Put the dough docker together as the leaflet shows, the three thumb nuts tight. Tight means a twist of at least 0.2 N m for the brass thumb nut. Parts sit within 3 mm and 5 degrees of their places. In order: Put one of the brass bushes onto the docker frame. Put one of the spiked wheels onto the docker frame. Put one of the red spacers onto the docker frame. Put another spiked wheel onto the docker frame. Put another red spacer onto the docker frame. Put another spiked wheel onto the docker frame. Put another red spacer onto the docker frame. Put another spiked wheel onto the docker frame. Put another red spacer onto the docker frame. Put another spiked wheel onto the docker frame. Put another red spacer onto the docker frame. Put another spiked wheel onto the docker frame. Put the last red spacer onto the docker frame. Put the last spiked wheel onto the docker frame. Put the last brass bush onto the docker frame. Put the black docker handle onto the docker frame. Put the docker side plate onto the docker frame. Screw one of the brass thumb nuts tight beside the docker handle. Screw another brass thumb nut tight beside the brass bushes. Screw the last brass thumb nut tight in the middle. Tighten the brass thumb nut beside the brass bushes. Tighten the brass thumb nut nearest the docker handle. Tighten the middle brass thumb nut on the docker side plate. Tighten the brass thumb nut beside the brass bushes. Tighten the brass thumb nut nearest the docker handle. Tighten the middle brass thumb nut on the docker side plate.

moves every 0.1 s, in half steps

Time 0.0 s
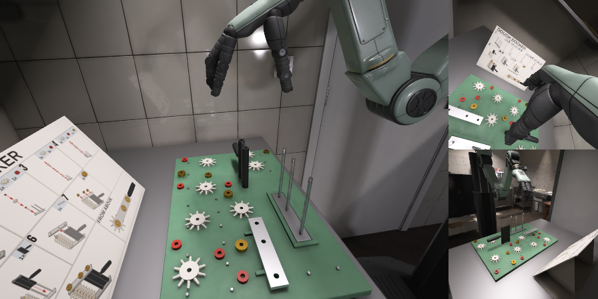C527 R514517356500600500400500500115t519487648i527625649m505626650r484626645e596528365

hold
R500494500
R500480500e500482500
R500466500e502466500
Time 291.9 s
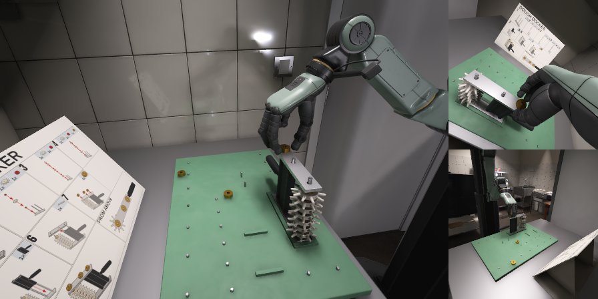C527 R537555367500600500402500480028t520533649i531580650m508580650r487549579e639542372

R500498502500430500500
R500500500498428498500r500500501
R500500500498428498500
R500500502500428500500
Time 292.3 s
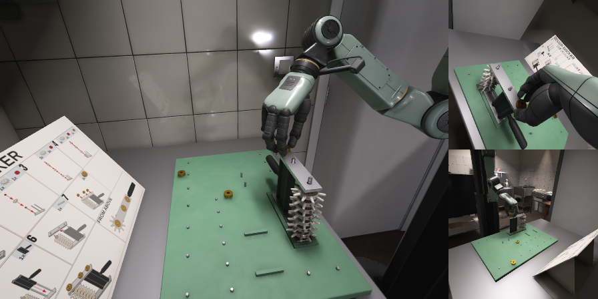C527 R537555368500600500426500432028t520533649i531580650m508580650r486548580e629542374

R500500502500440500500
R500500500500456498500
R500500500500474498500
hold
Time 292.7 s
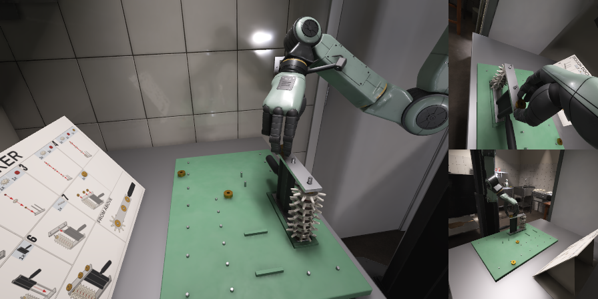C527 R537555368500600500449500414028t520533649i531580650m508580650r486549580e620540377

hold
Rt500501500i500497500m500498500
Rt500505500i500494500m500495500
R500500500500502500500t500505500i500493500m500494500
R500500500500504500500t500505500i500493500m500494500
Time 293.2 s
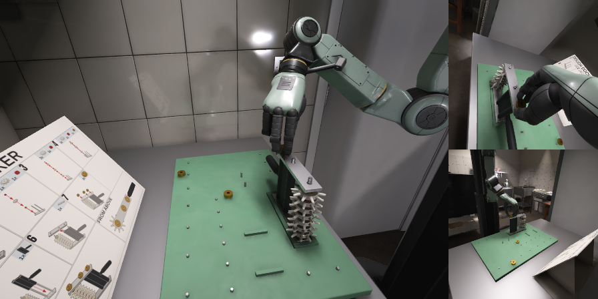C527 R537555368500600500449500414022t520535649i531576651m508577650r486549580e620540377

R500500500500504500500t499500500m500499500
R500502500500506500500t500505498i499497498m500497498r500500499
R500502502500518500500t501511497i499495498m500495498r500500496
R500500502500534500500t501515496i499494497m500494497
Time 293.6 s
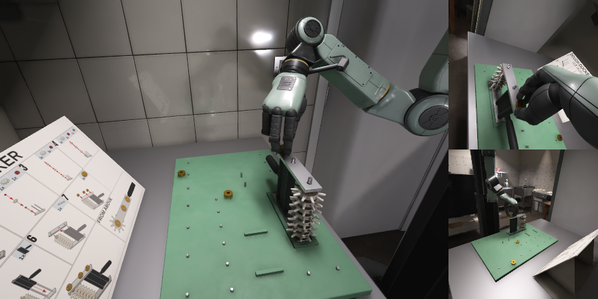C527 R537555368500600500442500419018t519536649i531573650m508575650r486549578e622541376

R500500500500552500500r500500496
R500500500500566500500t501512497m499493497r500500497
R500500500500572500500r500500497
R500500500502572502500t502512497r500501497
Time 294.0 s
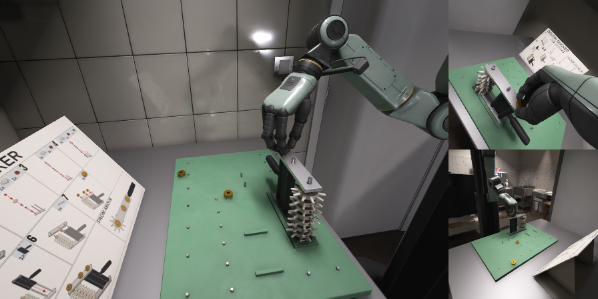C527 R537555368501600500412501453017t519537649i531572650m508575650r487549574e633542373

R500500502502572502500
R500500502500570500500r500501497
R500500502500570500500
R500500502502570500500r500501497
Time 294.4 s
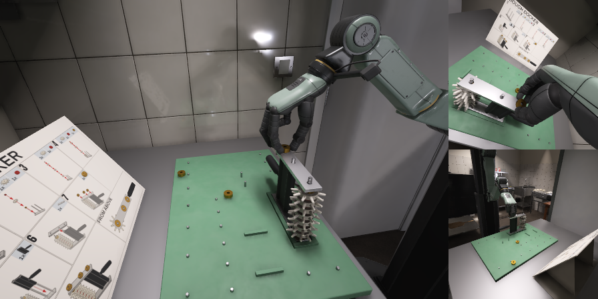C527 R537555367501600500400501506017t520537649i531573650m508575650r486550570e641542372

R500500502502570500500
R500500502500572502500
R500500502500574500500r500501499
R500500502502572500500
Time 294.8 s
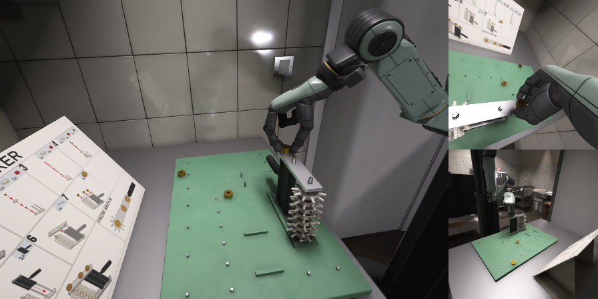C527 R537555367500600499418500557017t520537649i531572650m508575650r486551568e636542371

R498498502502560500500
R498498502500544500500
R500500502500526498500
hold
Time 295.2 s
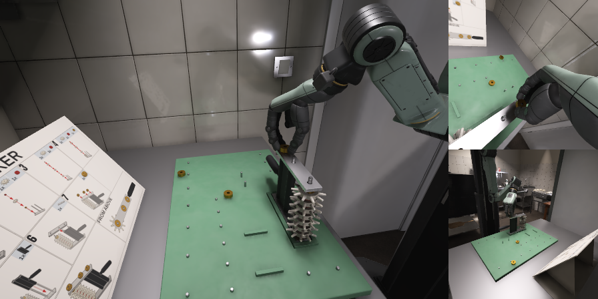C527 R537556367500600500442500582017t520537649i531572650m508575650r486552568e629542368

hold
Rt501511497i499495499m500495498
Rt501504499i499498499m500498499
R500498502500498500500t500499500i500501500m500501500
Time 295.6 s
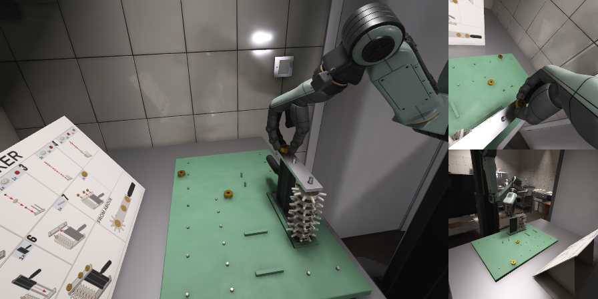C527 R537555368501600500442500582018t520536649i531573650m508575650r486552568e628542368

R500498502500496500500
R500500500500496500500i500501500m500501500
R500500500500494500500t499500500i500501500m500501500
R500500500500482500500t500498500i500502500m500503500
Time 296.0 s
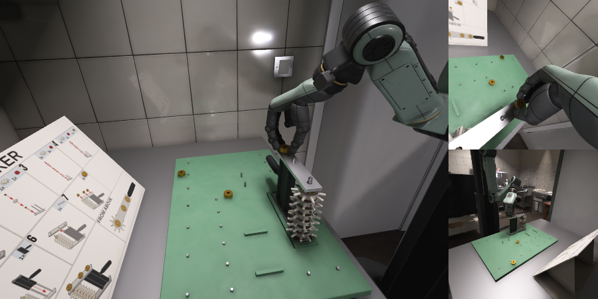C527 R537555368501600500438500579022t520535649i531575650m508577650r486552568e629542369

R502500500500466500500t500496500i500504500m500503500
R502500500500448500500
R502500502498434502500t500499500i500502500r500500501
R502500502498430502500i500501500r500498505
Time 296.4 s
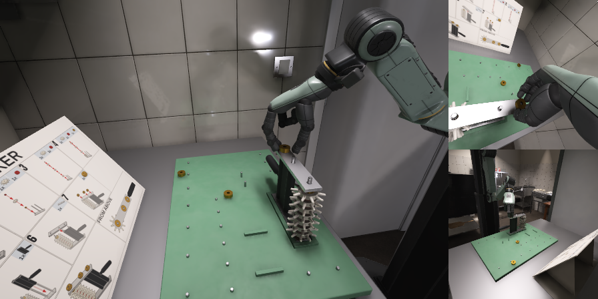C527 R537555368501600500415501553028t520532649i531578650m508579650r486552568e637542371

R500500500500430500500i500501500r500499506
R498500500500430500500r500499506
R498500500498430502500i499501500r500499506
R500500500498430502500r500498505
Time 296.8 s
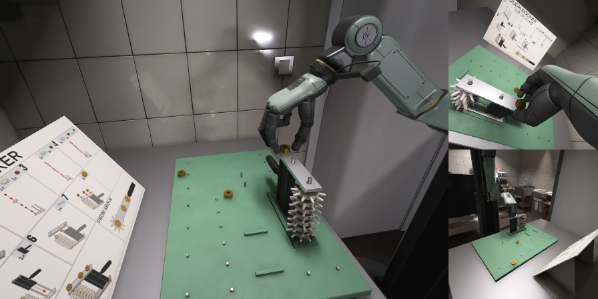C527 R537555368500600500400500495028t520532649i531579650m508579650r487549577e641542372

R502500502500432500500r500499504
R500500502500430500500
R498500500498428500500
R498500500498428498500
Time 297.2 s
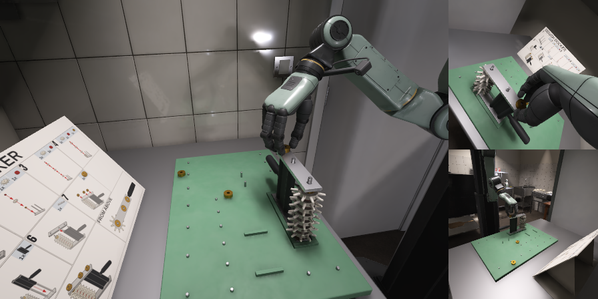C527 R537555368500600500417500444028t520532649i530580650m508579650r486549579e633542373

R500500502500428498500
R500500502500438498500
R500500500500454498500
R500498500500472498500
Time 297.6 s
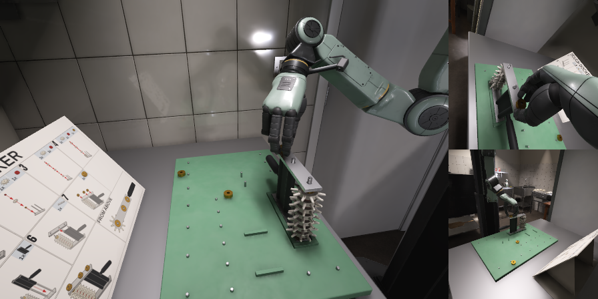C527 R537555368500600500447500415028t520532649i530580650m508579650r486549579e622541377

R500498500
hold
hold
Rt500502500m500499500
Rt500505500i500496500m500496500
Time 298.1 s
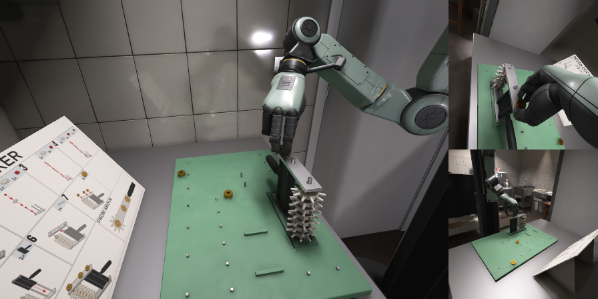C527 R537555368501600500449501414027t520533649i530579650m508579650r486549579e620540377

R500502498500502500500t499506500m500495500
Rt499505500i500495500m500495500
R500500500500504500500t500500499i500495500m500499500
R500500500500508500500t500500499i500495500
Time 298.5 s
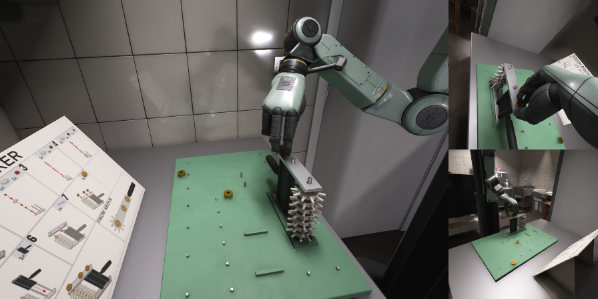C527 R537555368501600500446500416020t519535649i531574650m508576650r486549579e620540377

R500500500500520500500t500505499i500499500m500497499
R500500500500532500500t501510498i500499499m500495498r500500498
R500500500500550502500t502512497i499498498m500495498r500500496
R500500500500566502500i499497498
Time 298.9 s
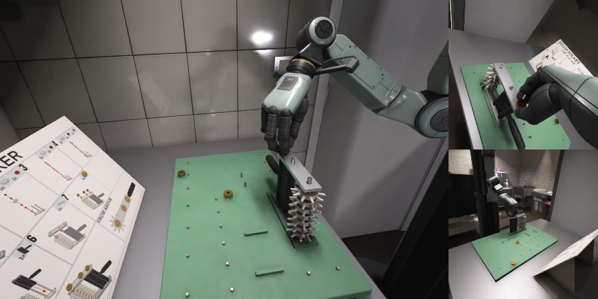C527 R537555368501600500423500436018t519538648i531575650m508575650r486549577e627542375

R502500500500572500500i499496499m500495498r500500497
R500500498500574500500t501511498i499494499m500494498r500500497
R500500498502572502500t501512497m500493497r500500497
R500500500502570502500t501513496i499494498r500501497
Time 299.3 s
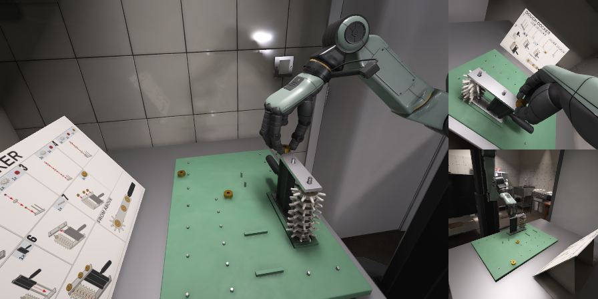C527 R537555368501600500401500485017t520538649i531574650m508575650r487549573e638542372

R500500500502570500500t501513496r500501497
R500500500500570500500r500501497
R500500500500570500500r500501497
R500500500502572500500
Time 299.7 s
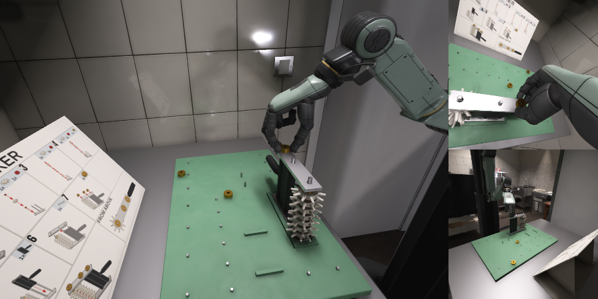C527 R537556368500600499405501532017t520538648i531574650m508575650r486550569e640542372

R500500500502574500500r500501498
R500500500500572500500
R498498502500560500500
R498498502500544500500
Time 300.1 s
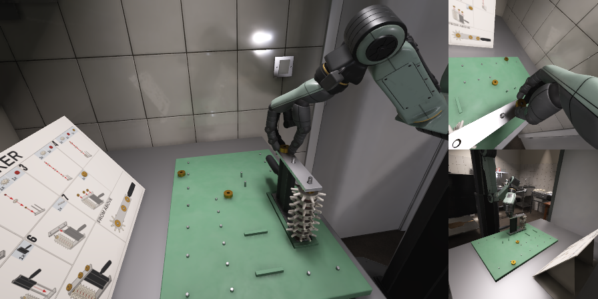C527 R537556367500600500433500575017t520538648i531574650m508575650r486551568e631542370

R500498500500526500500
hold
hold
hold
Rt500509498i499496499m499495499r500501500
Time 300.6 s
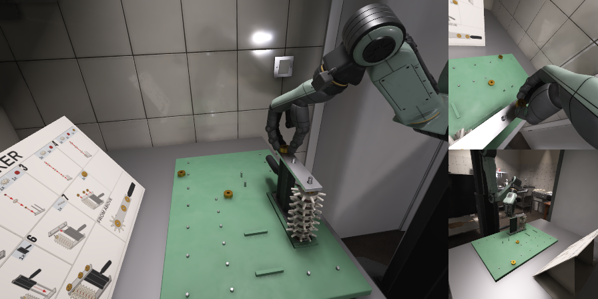C527 R537556367500600500442500582017t520538648i531574650m508575650r486551568e629542368

Rt500505499i499497499m500497499
Rt500501500i500499500m500499500r500499500
Rt500500499i500501500m501500500r500499500
R500500502500498498500t500500499m500501500
R500500502500496498500t500499500i500501500
R500500500500496500500i500501500m500502499
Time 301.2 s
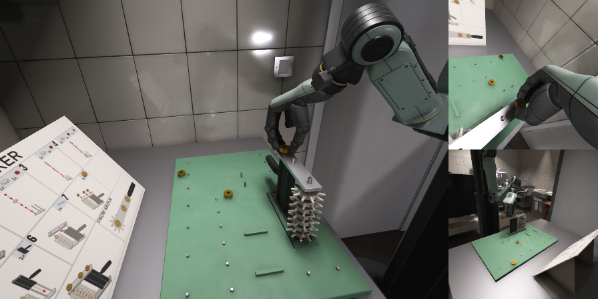C527 R537555368501600500441501581021t520536648i531576650m509576650r486551568e628542368

R502500500500490502500t500497500i500503499m500503499
R502500500500478500500t500498500i500503500m500503500
R502500500500462500500i500502500r500499502
R500500500500444500500r500499506
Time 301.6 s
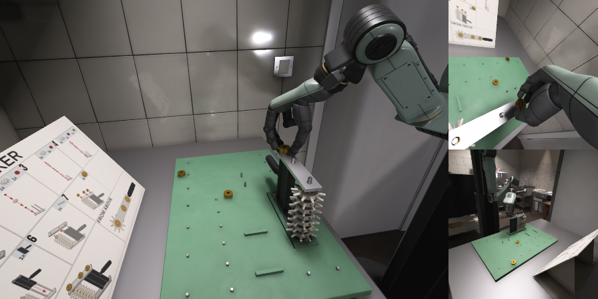C527 R537555367500600500428500570026t519533649i531579650m508579650r486550568e633542370

R500500502500432500500m500501500r500497508
R500500502500430502500r500498507
R502500500500430502500r500499506
R500500500498430500500
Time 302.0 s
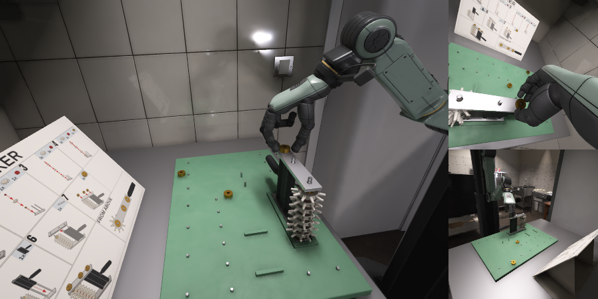C527 R537556368500600500405500531027t519533649i531579650m508580650r487548576e641542372

R500500500498430500500
R498500500500430500500
R500500500500432500500
R500500502498430500500
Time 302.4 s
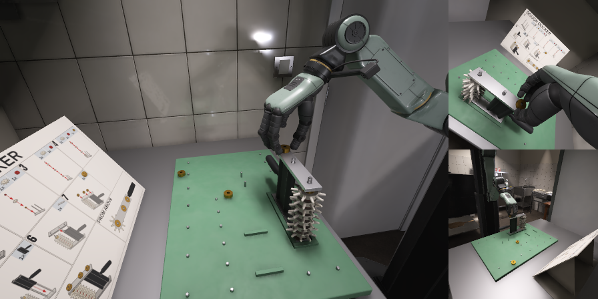C527 R537555367500600501402501478027t519533649i531579650m508580650r486548579e637542372

R500500502498428500500r500500501
R500500502500426500500
R500500500500430498500
R500500500500442498500
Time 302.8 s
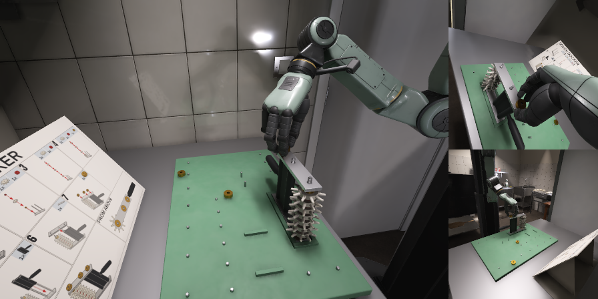C527 R537555368499600500433500426027t519533649i531579650m508580650r486548580e626541375

R500500500498458498500
R500500500498478498500
hold
hold
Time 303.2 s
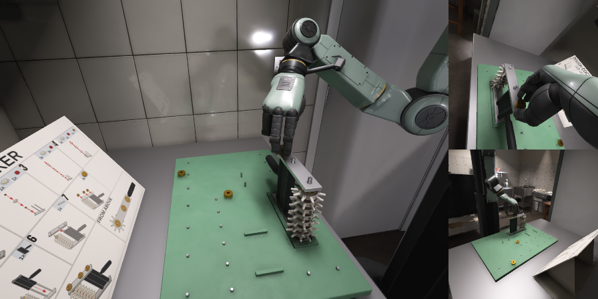C527 R537555368500600500449500414027t519533649i531579650m508580650r486548580e620540377

Rt500501500i500499500m500498500
R500500500502502500500t500505500i500496500m500495500
hold
R500500500500502500500t500504500i500496500m500495500
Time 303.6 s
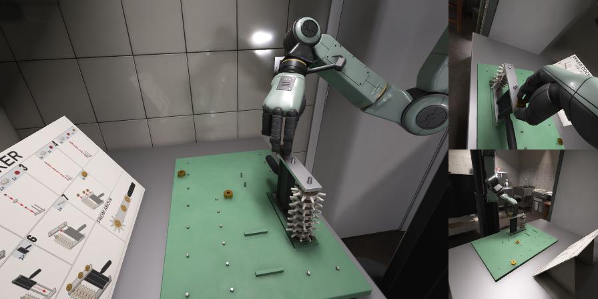C527 R537555368500600500448500414022t520535649i531577650m508577650r486548580e620540377

R500500500500504500500t500499500i500496500m499500500
R500502500500508500500i500496501
R500502500500518500500t500502499i499500500m500498499
R500500500500530500500t501508498i499499499m500496499r500501499
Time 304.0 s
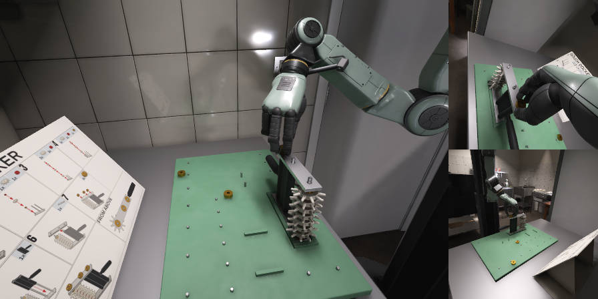C527 R537555368500600500444500417021t519535649i531573651m508576650r486548580e622541376

R500500500500544500500t501511498i499497498m500494498r500500496
R500500500500558500500
R500498500502564502500i499496499r500500496
R500498498502564502500t501510497i499495498m500494498r500500497
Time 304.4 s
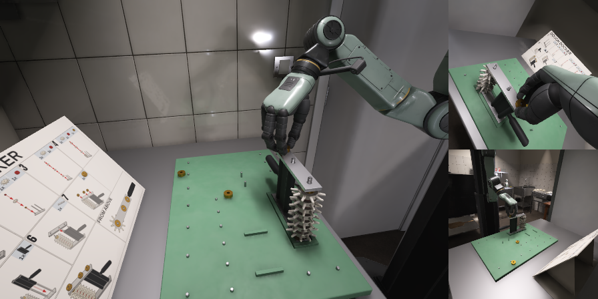C527 R537556368501600500418501443017t519537649i531574650m508575650r486548576e632542373

R500500498500564502500t502511497i499494498r500500497
R500500500500564502500t502512497r500501497
R500498500502562500500r500501497
R500500500502562500500r500501497
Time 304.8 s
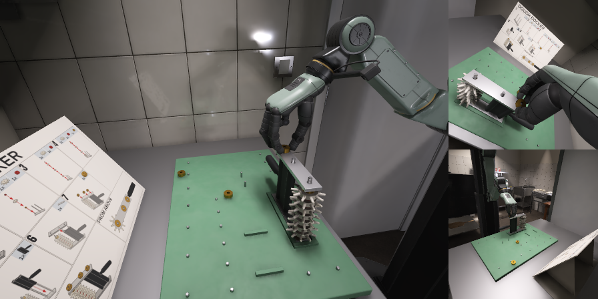C527 R537556368501600500400501494017t519538649i531573649m508574650r486549572e640542372

R500500500500564502500r500501497
R500498500500564502500
R500500500500564500500r500501498
R500500500500564500500
